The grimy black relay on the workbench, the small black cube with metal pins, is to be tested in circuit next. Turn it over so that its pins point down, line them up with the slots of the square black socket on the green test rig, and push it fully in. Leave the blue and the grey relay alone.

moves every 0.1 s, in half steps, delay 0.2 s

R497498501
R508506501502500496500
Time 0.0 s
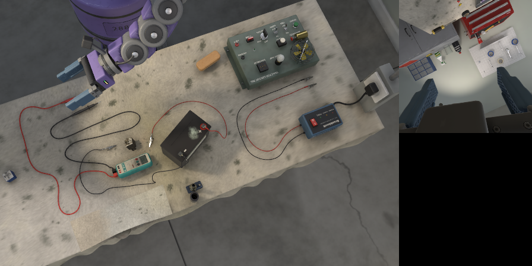C575 R423745340416529455537471412094e501691408

R526518500502498490500
R549534498504498482500
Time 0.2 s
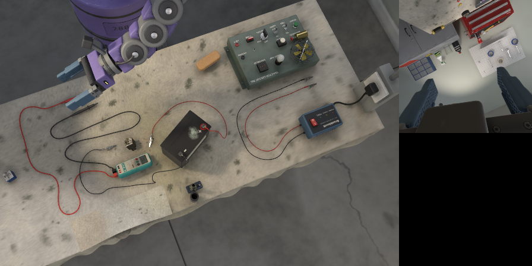C575 R423745340416529455537471412094e501691408

R570546496505498474500
R582556492507496468500
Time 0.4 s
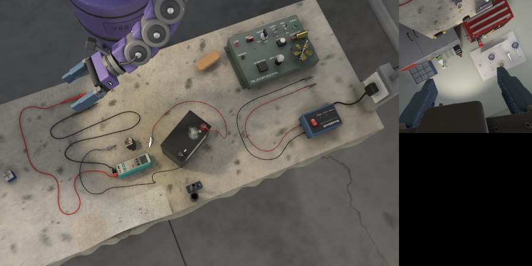C575 R427748340417533454537470412094e501690409

R588558493506496466500
R587560495506496466500
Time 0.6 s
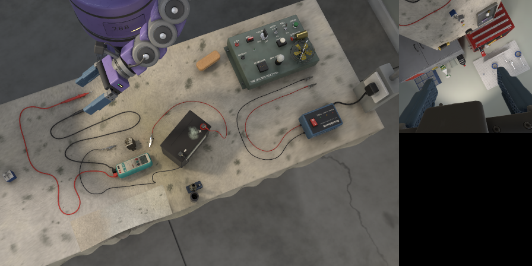C575 R435754339422543455534468412094e502688408

R586562494508496466494
R585566491508496466500
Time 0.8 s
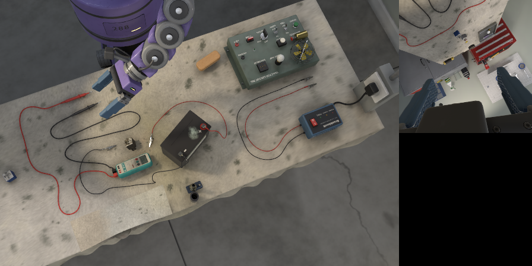C575 R445761338428553455531466411094e502685406

R581570490506496467495
R568578488507496470500
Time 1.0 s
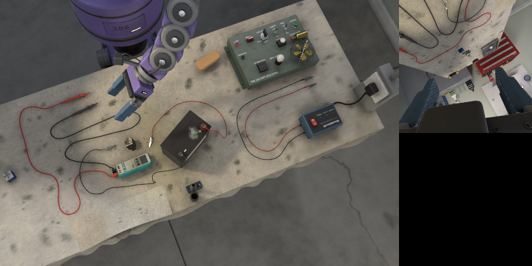C575 R455768337436562455529466411088e502684404

R553586488505496474491
R528590486504496482500
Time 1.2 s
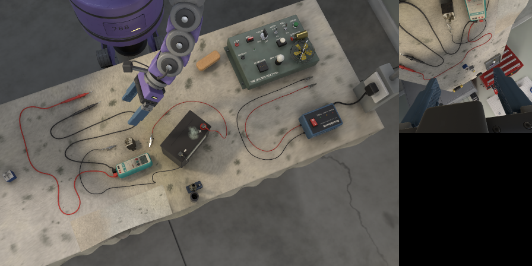C575 R464776336443570456526464410084e503685401

R502592486502498490495
R488574488
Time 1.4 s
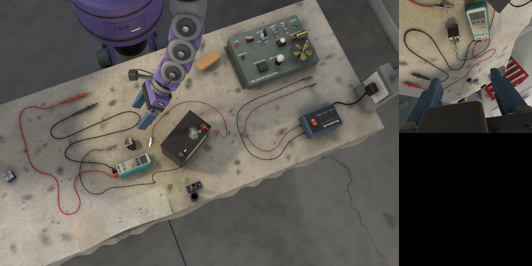C575 R469786334450575457524464410075e503689397

R489554491
R491530496499498497500
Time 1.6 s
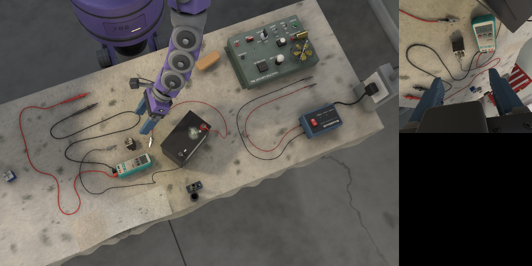C575 R468796332451576457523464410070e505696392

hold
hold
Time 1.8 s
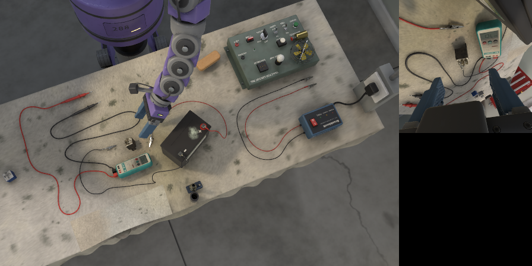C575 R468800332451576457523464410070e505702390

hold
hold
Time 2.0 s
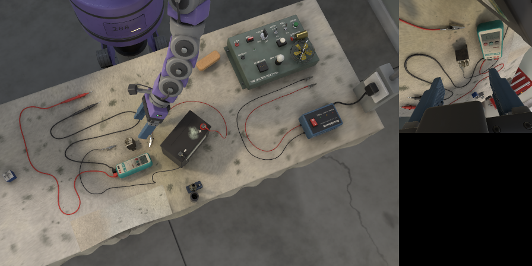C575 R467802331452576457524464410070e505703390

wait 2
R496496500
hold
R497496503
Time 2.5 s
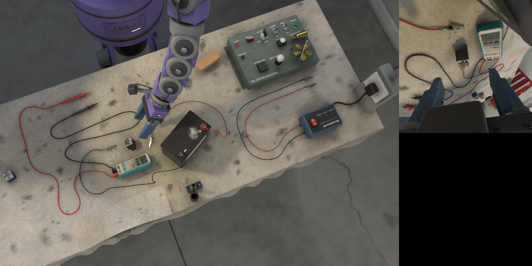C575 R467802331452576457524464410070e505703390

hold
hold
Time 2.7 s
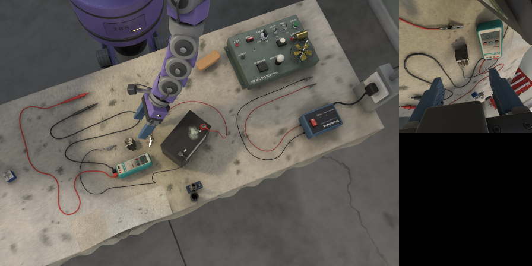C575 R467802331452576457524464410070e505703390

R490510493
R478524486497500501490
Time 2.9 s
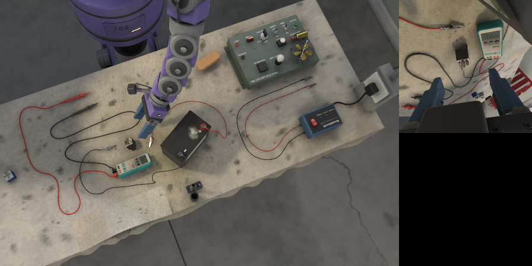C575 R467801332452576457524464410070e505703390

R471538481
R472544483498500499485
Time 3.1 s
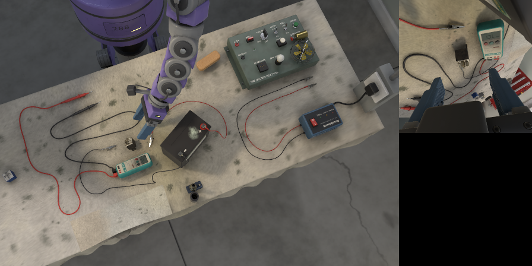C575 R466803330452576457524463410069e505704389

R475540487
R480528491
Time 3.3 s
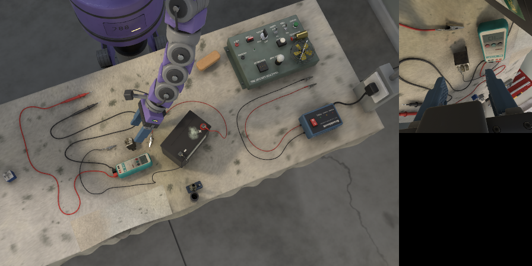C575 R463808328452576456524463410056e504709387

R488514497
hold
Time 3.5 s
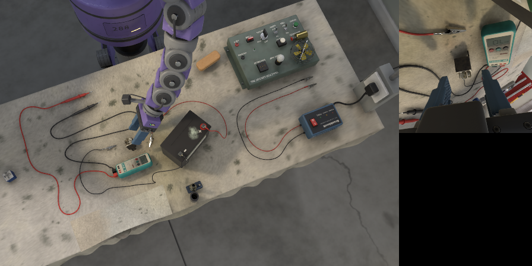C575 R461812326452576456523463410050e502713385

hold
hold
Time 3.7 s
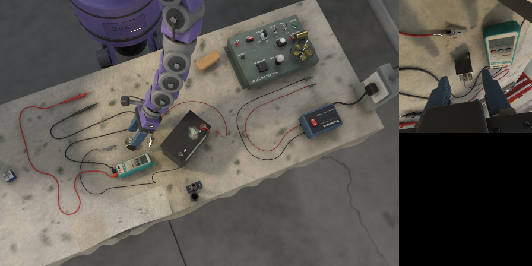C575 R460814326452576456524462410050e502715384

R492510494500500500496
R485522489500500500493
R482526486
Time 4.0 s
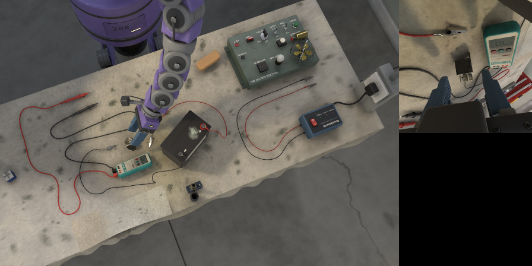C575 R460813326452576456524462410050e502716384

R485522489
R488512493
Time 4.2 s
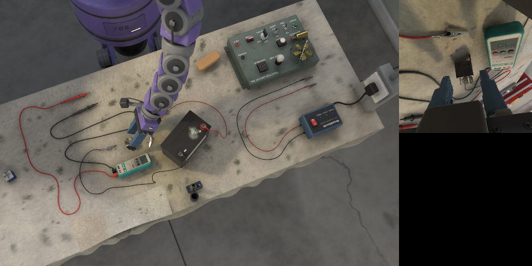C575 R459816325452576456523463410043e500718383

R493506497
R496500500
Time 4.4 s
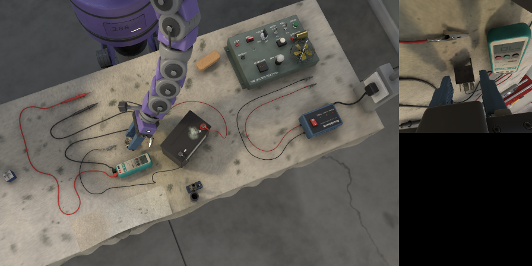C575 R457819323452576456524463410043e499721381

hold
hold
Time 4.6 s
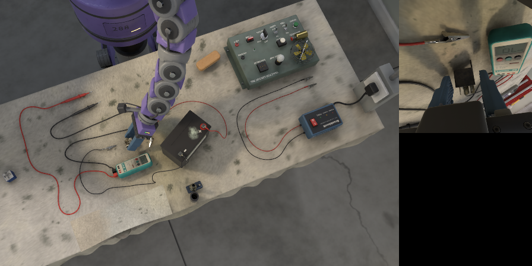C575 R457820322452576456524463410043e498722380

R497498501500500500460
R497498501500500500460
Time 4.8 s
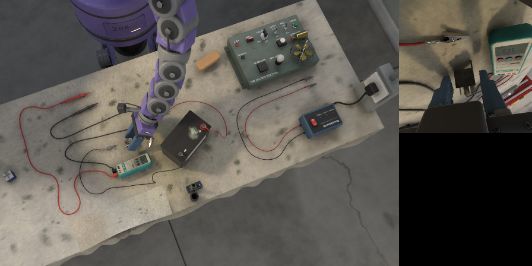C575 R457820323452576456524462410043e498722380

R497498501500500500464
hold
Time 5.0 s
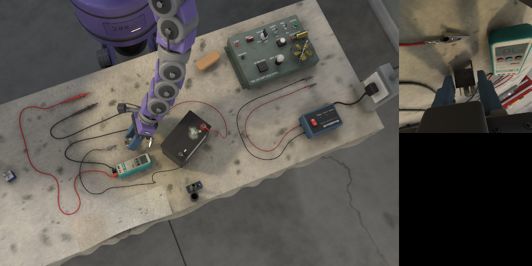C575 R457820322452576456524463410032e498722380

hold
hold
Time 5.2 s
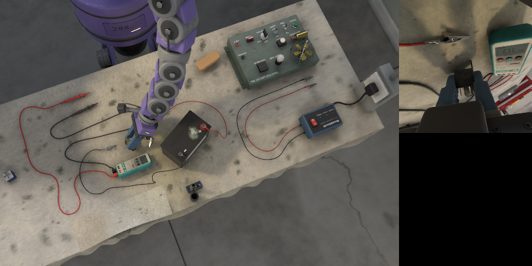C575 R457820322452575456524463410027e498722380

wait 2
R497474501
R498452504503500497500
R505448518509494489500
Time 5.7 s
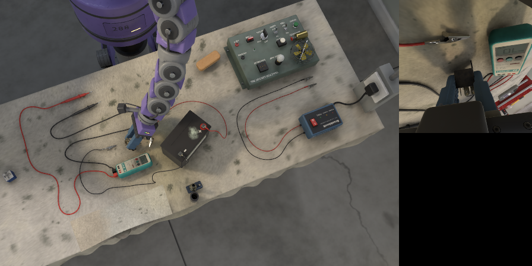C575 R456820322452576456524463410027e498722380

R513462534517490481500
R518480543521486477500
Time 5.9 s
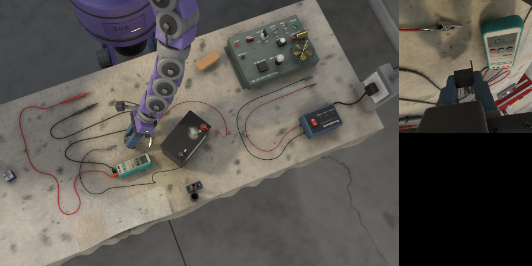C575 R457814323454577457524464410027e498717381

R519492546523486473500
R521500546525484472500
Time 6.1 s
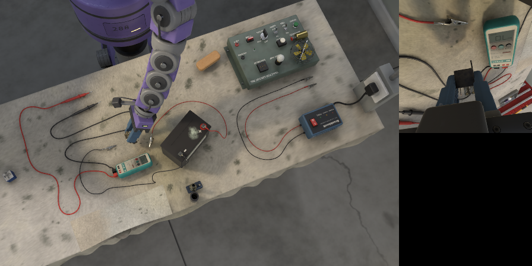C575 R458811327461583460525468409027e496709381

R519500547525484472500
R522500545524484469500
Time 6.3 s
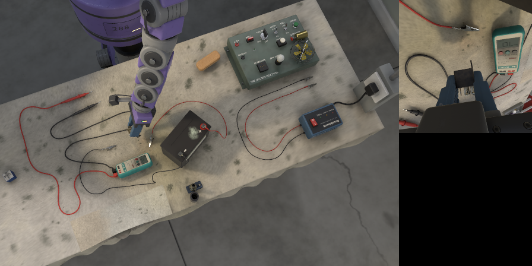C575 R461810332472589465527473408027e490702379

R522502545524484469500
R519502546525484472500e372488468
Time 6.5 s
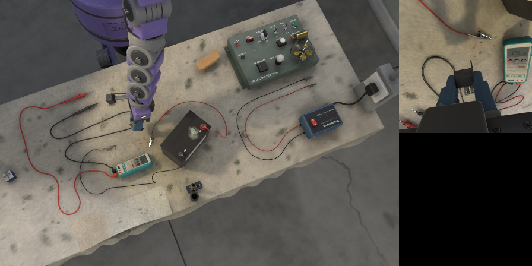C575 R462811336480593470530477407027e480696376

R519502547525484472500e374502478
R519502547524486471500e378516484
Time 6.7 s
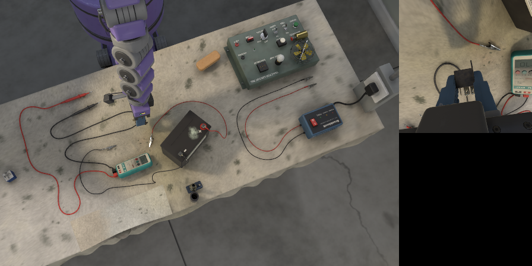C575 R466811342495598479534482408027e468692372

R519500546524486471500e382528490
R519500546523484473500e387540499
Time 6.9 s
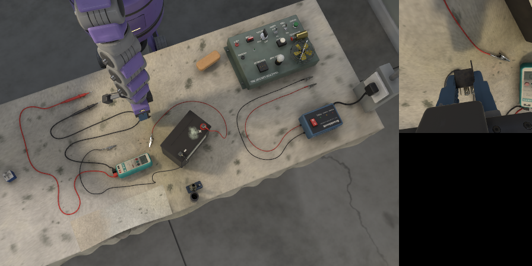C575 R468811347506599488538487408027e455692370

R519502546524484471500e395552504
R517502547525486472500
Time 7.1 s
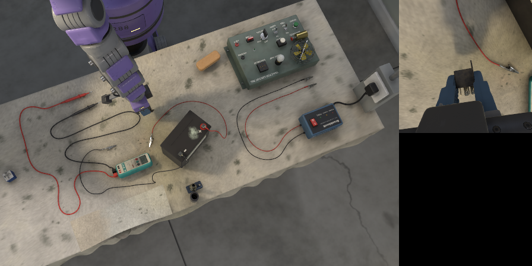C575 R470811351514599495541490409027e443694369

R517502547525486474500
R520502550524484476500e454556506
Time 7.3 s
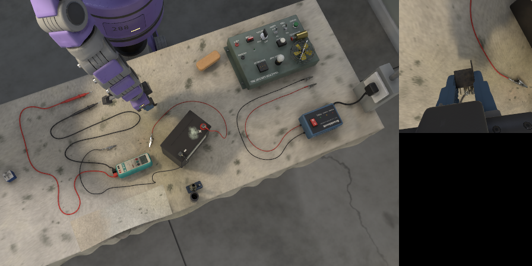C575 R473812357527596507546494412027e432699370

R520504548522484475500e476550500
R519512541522486475500
